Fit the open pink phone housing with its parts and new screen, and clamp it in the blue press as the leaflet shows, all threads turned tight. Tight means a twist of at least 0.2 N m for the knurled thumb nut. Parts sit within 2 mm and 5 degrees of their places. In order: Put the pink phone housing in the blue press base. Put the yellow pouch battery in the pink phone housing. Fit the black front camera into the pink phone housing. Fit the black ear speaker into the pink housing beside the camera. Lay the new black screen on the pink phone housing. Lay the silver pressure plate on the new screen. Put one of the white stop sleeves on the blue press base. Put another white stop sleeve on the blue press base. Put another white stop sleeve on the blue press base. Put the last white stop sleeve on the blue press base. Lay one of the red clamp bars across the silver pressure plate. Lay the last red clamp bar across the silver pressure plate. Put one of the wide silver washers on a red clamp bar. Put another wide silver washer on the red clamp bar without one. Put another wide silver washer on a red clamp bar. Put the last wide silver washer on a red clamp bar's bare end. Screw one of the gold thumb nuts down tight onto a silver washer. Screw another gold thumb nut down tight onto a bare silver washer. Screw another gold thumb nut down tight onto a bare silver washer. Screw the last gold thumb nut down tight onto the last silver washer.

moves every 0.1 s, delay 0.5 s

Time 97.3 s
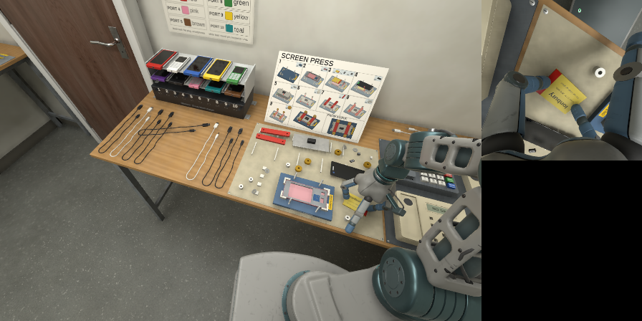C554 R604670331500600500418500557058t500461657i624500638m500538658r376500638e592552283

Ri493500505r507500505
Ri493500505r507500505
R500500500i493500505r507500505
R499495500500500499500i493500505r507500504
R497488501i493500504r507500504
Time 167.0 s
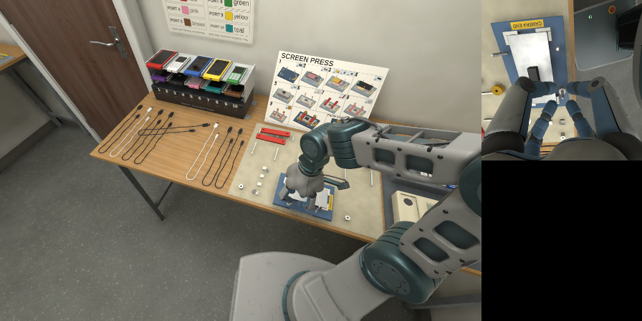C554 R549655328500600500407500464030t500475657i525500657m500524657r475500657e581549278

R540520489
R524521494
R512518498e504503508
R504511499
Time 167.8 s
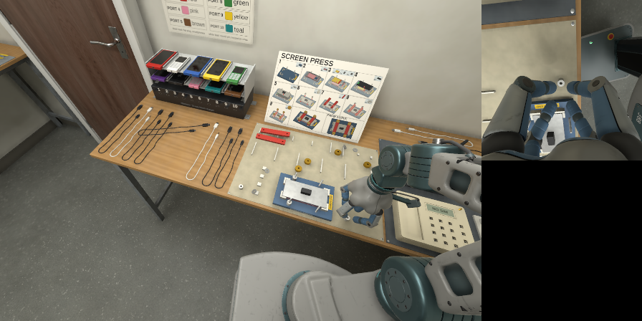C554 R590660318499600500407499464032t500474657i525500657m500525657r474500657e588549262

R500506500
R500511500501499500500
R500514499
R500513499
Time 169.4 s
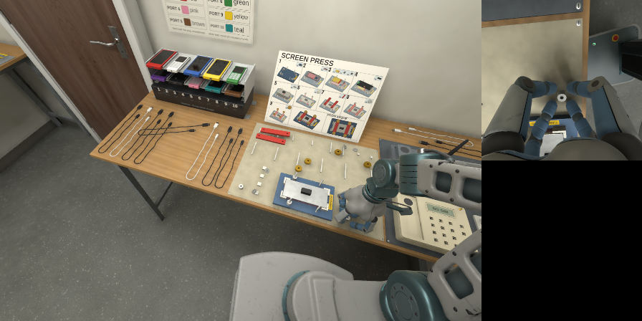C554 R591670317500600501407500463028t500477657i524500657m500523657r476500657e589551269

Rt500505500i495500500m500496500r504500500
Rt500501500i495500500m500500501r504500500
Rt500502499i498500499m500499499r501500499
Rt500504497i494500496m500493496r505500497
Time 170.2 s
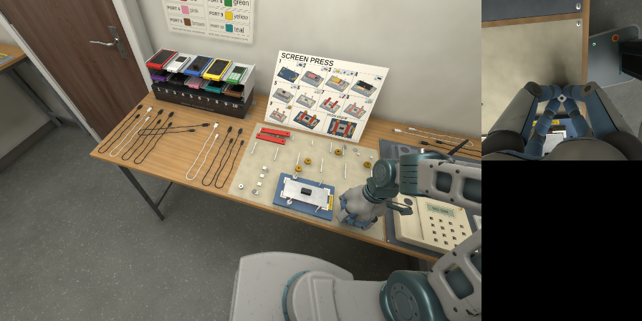C554 R591670317500600501407500463013t500486658i514500659m500517658r483500658e589551269

hold
R499494500m500488494
R499487500
R497479501500499500500
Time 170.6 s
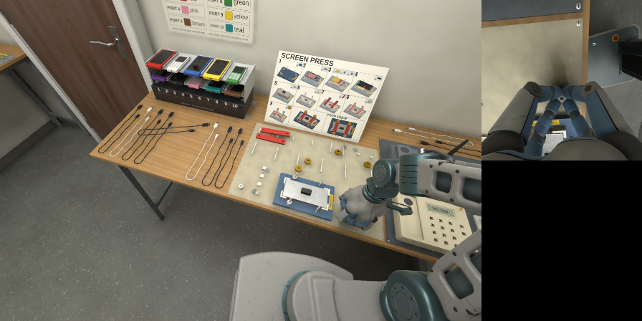C554 R591670317500600501407500463010t500487657i514500657m500516657r484500657e589551269

R493473501500496500500
R485468503500487500500
R477467504499477500500
R468472507499465500500
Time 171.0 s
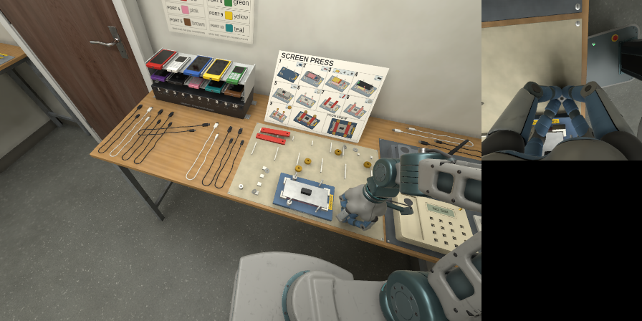C554 R591668317500600501407500463010t500487657i513500657m500516657r484500657e589551268

R460479509499457500500
R460491509500457500500
R466501507500464500500
R476509504500476500500
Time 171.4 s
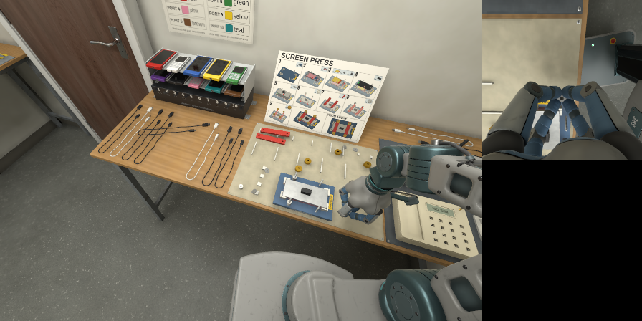C554 R587656318500600501412501452010t500487657i513500657m500516657r484500657e588549260

R485512503500487500500e493501513
R493509501
hold
hold
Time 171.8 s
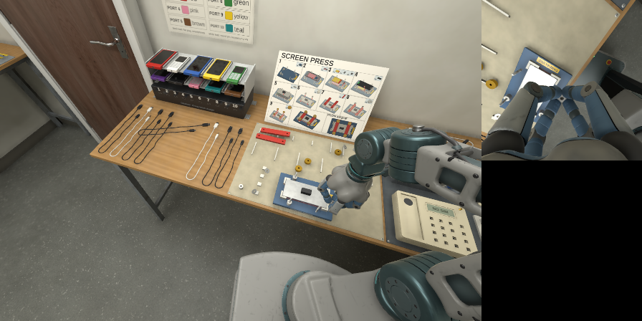C554 R572650321500600501453501412010t500487657i513500657m500516657r484500657e588549259

R501500501
hold
R500502500
R501504501499500501500
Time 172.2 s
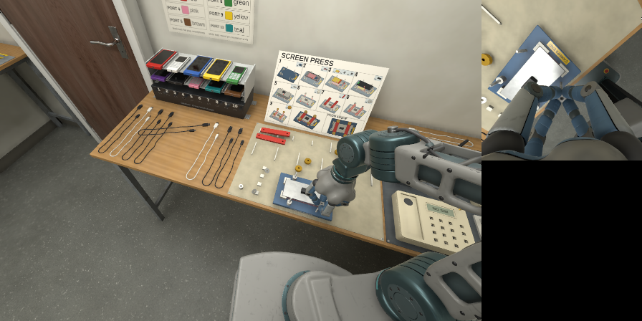C554 R566653322501600501469501405010t500487657i513500657m500516657r484500657e586549265

R501506501
R501506501
R500505500
R500505500
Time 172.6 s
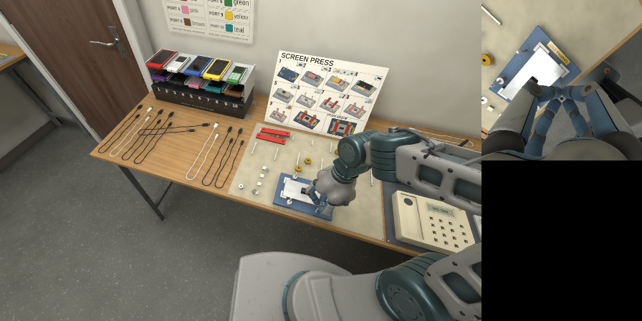C554 R566653322500600501468501405010t500487657i513500657m500516657r484500657e586549264

R500505500
R500504500
hold
R500501500
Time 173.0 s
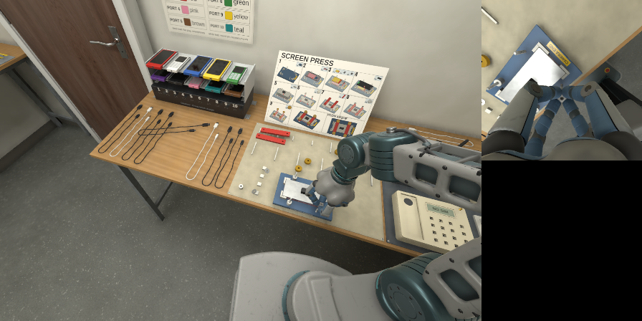C554 R567656323499600500468500405010t500487657i513500657m500516657r484500657e586550266

hold
hold
hold
R500504499
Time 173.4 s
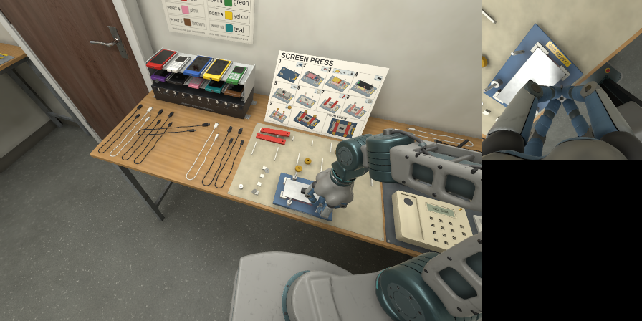C554 R567657323499600500468500405010t500487657i513500657m500516657r484500657e585550267

R500509499
R500511500
R500511500
R500509500
R500506500t500506497i490501495m500489494r509501495
R500503500i490501495r509501495
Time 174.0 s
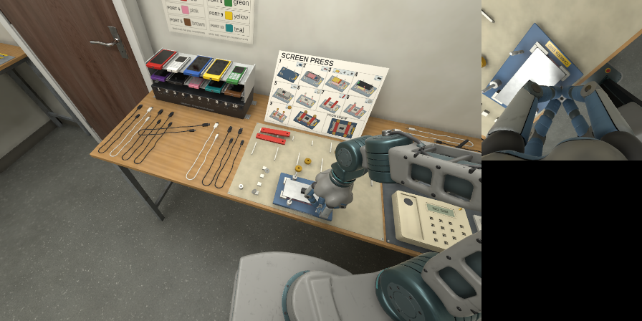C554 R567659322499600500468500405010t500487657i513500657m500516657r484500657e585550268

Ri490501495r509501496
Ri490501495m500489495r509501496
hold
hold
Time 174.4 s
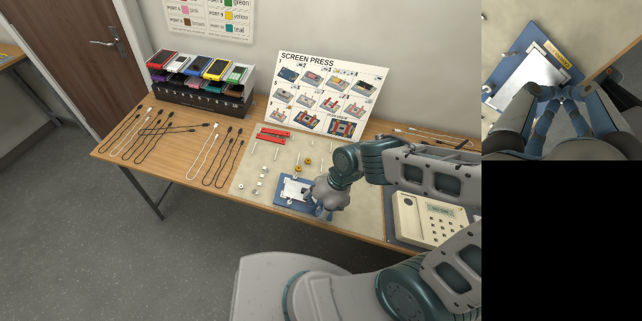C554 R567663322499600500468500405010t500487657i513500657m500516657r484500657e584550271

Rt500503499i495500498m500494498r505500498
Rt500499500i499500500m500500499r500500499
Rt500498500i502500500m500502500r498500500
Rt500496500i504500500m500504500r496500500
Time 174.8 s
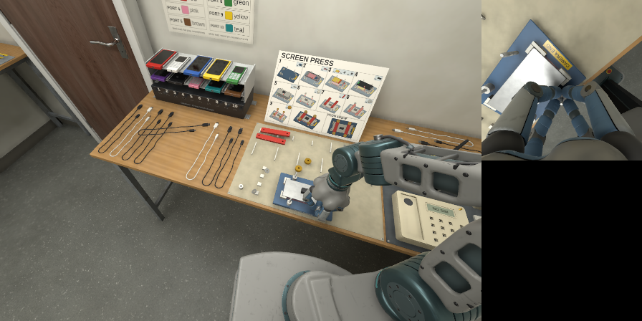C554 R567663323499600500468500405010t500487657i513500657m500516657r484500657e584550272

Rt500496500i504500499m500504500r496500500
Rt500496500i504500500
Rt500497500i503500500m500501500r499500500
hold
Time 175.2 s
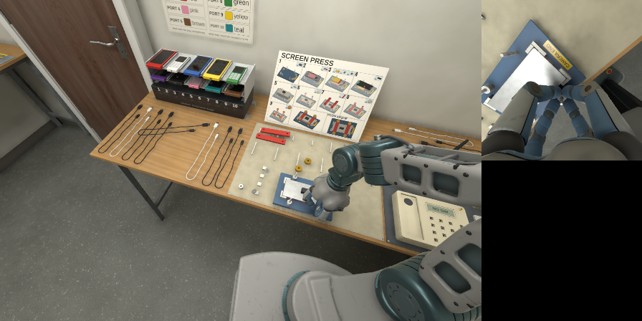C554 R567663323499600500468500405013t500486658i514500658m500517657r483500657e584550272

R500496500
R500489500i501500500
R500488500
R500493500
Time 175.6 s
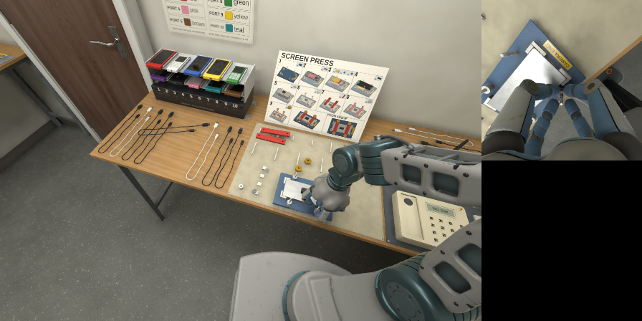C554 R567663323499600500468500405021t500481657i519500657m500521657r479500657e584550272

hold
hold
hold
hold
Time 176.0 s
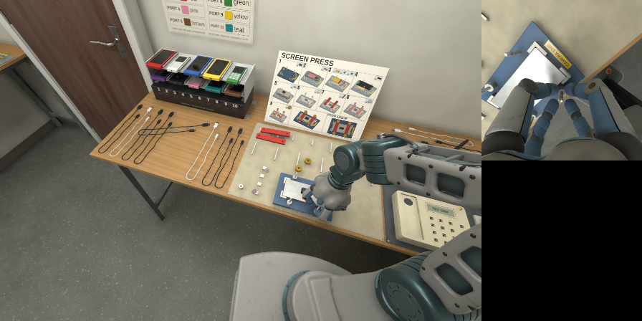C554 R567661323499600500468500405022t500480657i520500658m500521657r479500657e585550270

hold
hold
R500501500
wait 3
R497492501t500495500i505500500m500505500r495500501
R492484503
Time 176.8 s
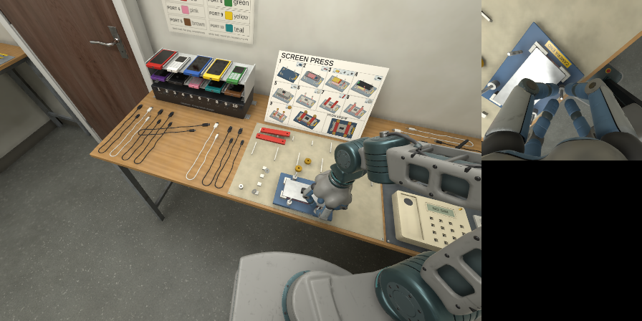C554 R567660323499600500468500405022t500480657i520500658m500521657r479500657e585550269

R481479507
R468479512t500498500r498500500
R455482518
R446486521
R441492522
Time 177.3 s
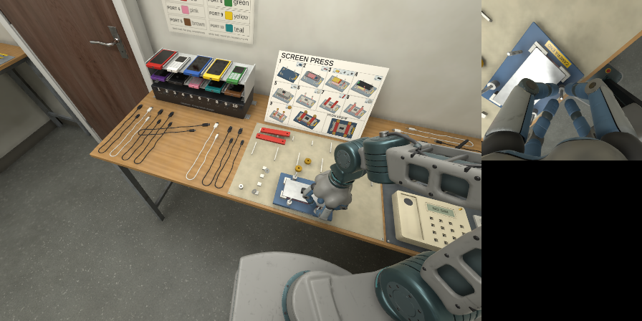C554 R566659323499600500468500405024t500479657i521500658m500521657r479500657e585550269

R440497523
R440502523500500500500e465510537
R441506523
R444512520
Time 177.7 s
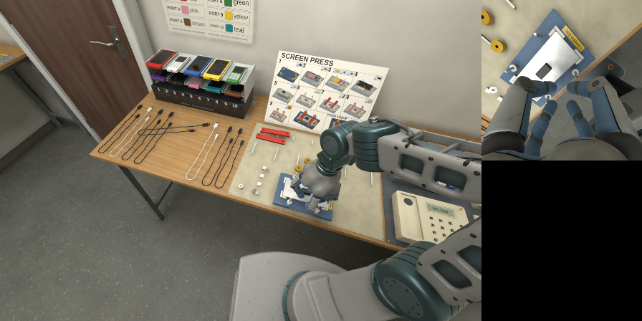C554 R554650327500600500468500405032t500475657i525500658m500526657r475500658e584550272

R447517521
R457522517
R468524512
R482523507
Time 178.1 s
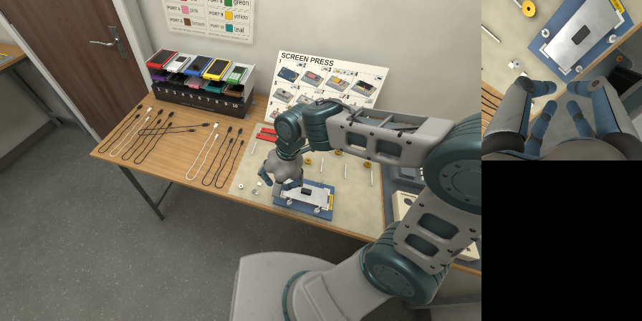C554 R529649337500600499468500405032t500475657i525500658m500526657r475500658e572552288

R492518504
R499510501501500500500
hold
hold
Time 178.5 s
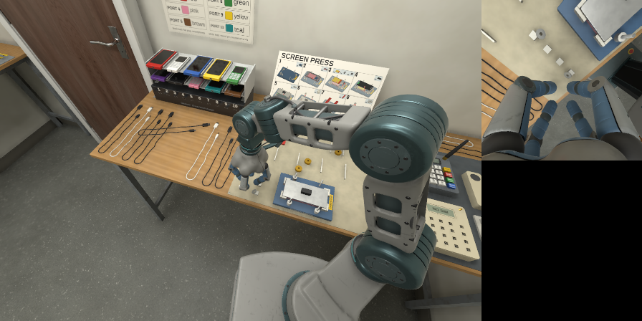C554 R508655345501600499468499405033t500475657i525500658m500526657r475500658e556558302

hold
R501506500
R502512501500500501500
R502514501
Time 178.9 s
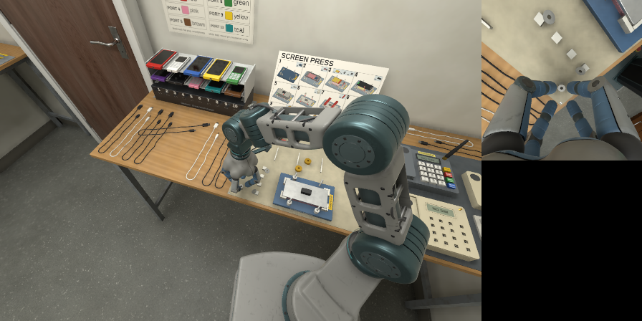C554 R502663347500600500468500405033t500475657i525500658m500526657r475500658e550562307

R501513501
R500511500
R500508500
R501504500
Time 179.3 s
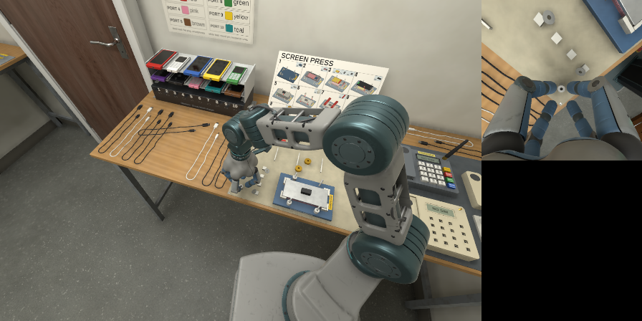C554 R503664347500600500468500405033t500475657i525500658m500526657r475500658e550562307

hold
hold
R500500500t500505500i495500500m500495500r505500500
hold
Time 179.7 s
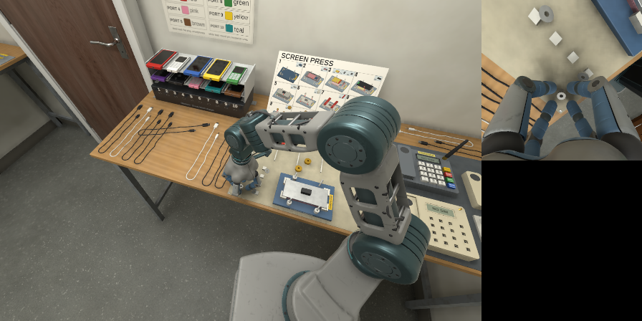C554 R503669347500600500468500405033t500475657i525500658m500526657r475500658e548563308

Rt500505500i495500500m500495500r505500500
Rt500505500i495500500m500495500r506500500
Rt500505500i495500500m500495500r506500500
Rt500505500i495500500m500495500r506500500
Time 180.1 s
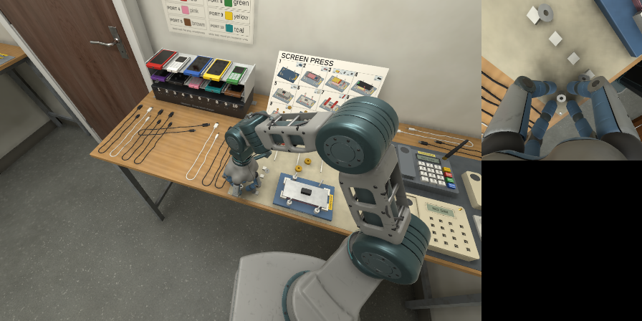C554 R503670347500600500468500405032t500475657i525500658m500526657r475500658e548564309

Rt500505500i494500500m500495500r506500500
Rt500505500i494500500m500495500r506500500
Rt500502499i496500498m500497498r504500498
Rt500504497i492500495m500492496r508500495
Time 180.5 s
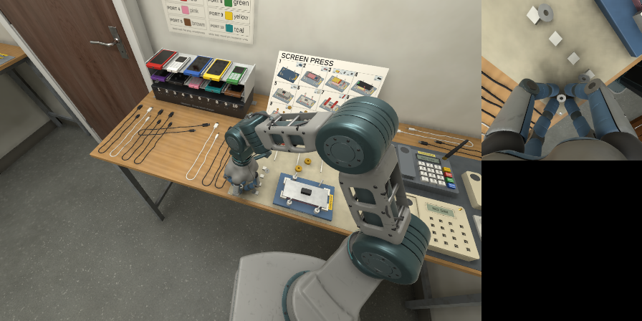C554 R503670347500600500468500405019t500481658i519500658m500519657r481500658e548564309

Rt500507495i488500492m500488493r513500492
Ri487500493
hold
Ri488500494
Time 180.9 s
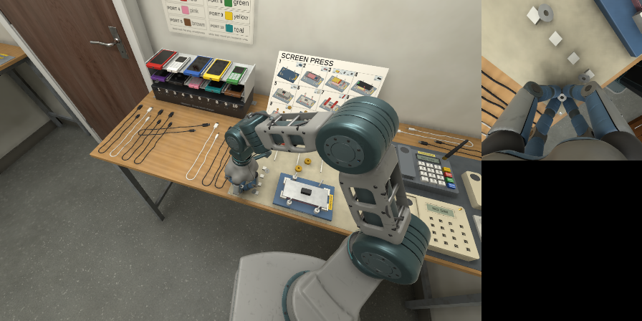C554 R503670347500600500468500405012t500485659i516500659m500516659r485500659e548564309

hold
hold
R501494500
R502488500
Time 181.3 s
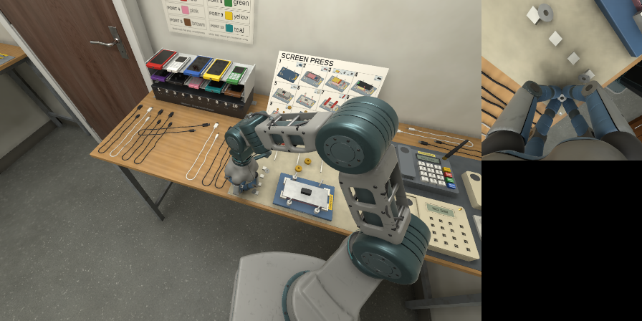C554 R503670347500600500468500405011t500486657i515500657m500515657r486500657e548564309

R506482500500502500500
R512478500500505500500
R521476500500511500500
R530476500500517500500
R540477500499526500500e530491481
R548480501499533500500e532492479
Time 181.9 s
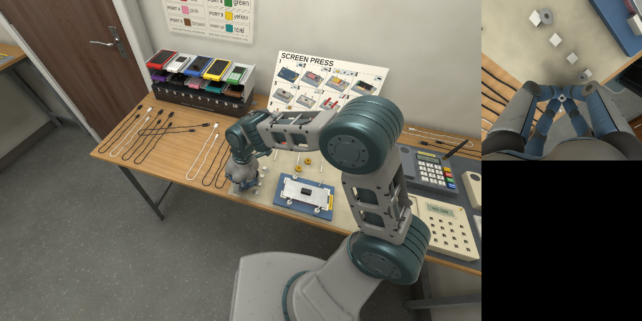C554 R504667347500600500468500405011t500486657i515500657m500515657r486500657e549563308

R556483501500540500500e532492478
R561487501499544499500e531492478
R563491500499546500500
R564494500499547500500
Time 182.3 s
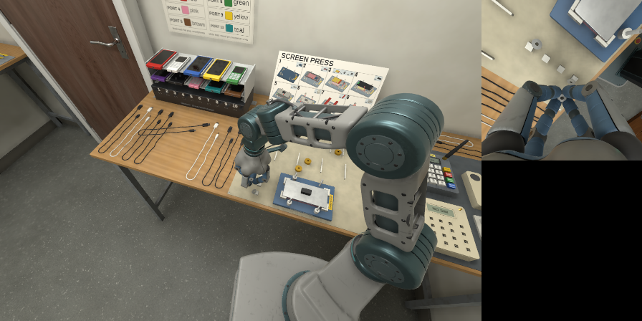C554 R514657347499600501451500413011t500486657i515500657m500515657r486500657e557558303

R563498500499546499500
R561501501499543499500
R553505501500536499500
R544507500500528500500
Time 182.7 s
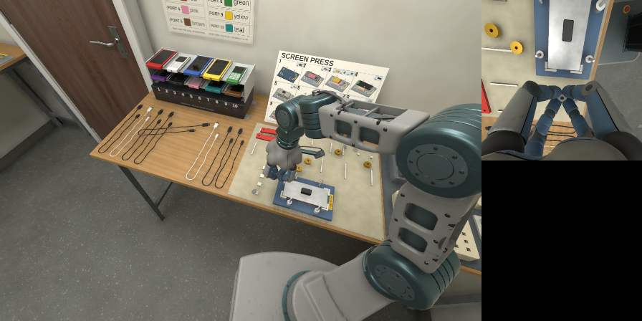C554 R537651348499600500410499455011t500486657i515500657m500515657r486500657e571555293

R530509500500517500500
R519510500500508499500
R508507501500503499500
hold
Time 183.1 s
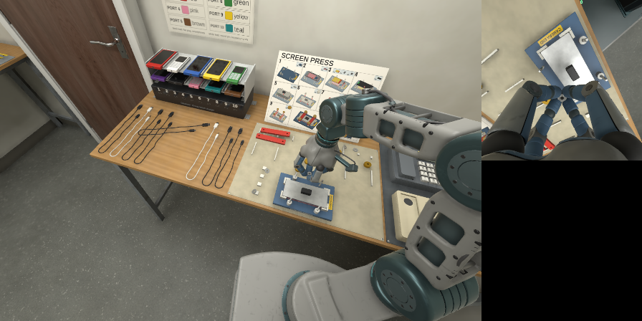C554 R563650348499600500402499518011t500486657i515500657m500515657r486500657e581553286

R500500500
hold
hold
R499501500
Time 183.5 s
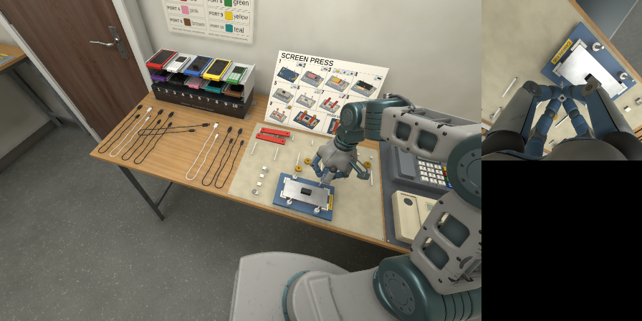C554 R575654348499600500408500540011t500486657i515500657m500515657r486500657e584553285

R499503499
R499505499
R500506500
R500505500
R500504500
R500504500
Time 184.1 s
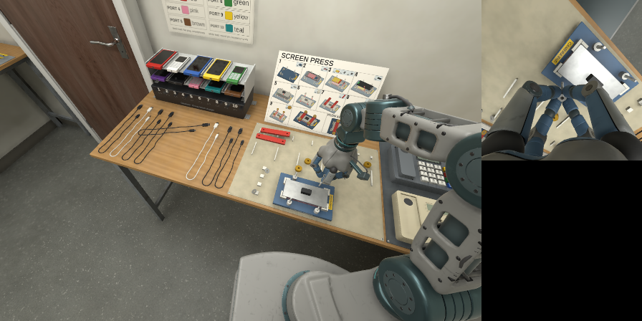C554 R575654348500600500408500540011t500486657i515500657m500515657r486500657e584554286

R500503500
R500502500
hold
hold
